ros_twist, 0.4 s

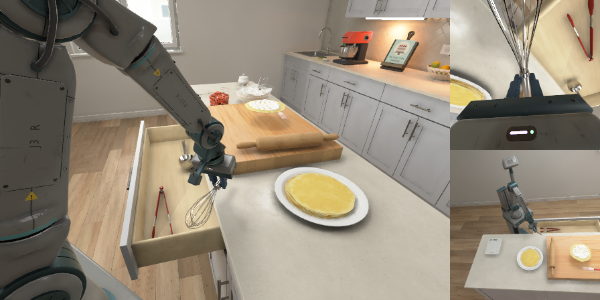R 501 -42 986, 34 5 -94, -18 98 -1, 19. Camera 40 -340 1422, 74 45 -50, 52 -86 0

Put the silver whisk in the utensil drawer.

twist: {linear: {x: 0.022, y: 0.226, z: -0.051}, angular: {x: -0.08, y: 0.01, z: 0.71}}
gripper: {position: 0.000}
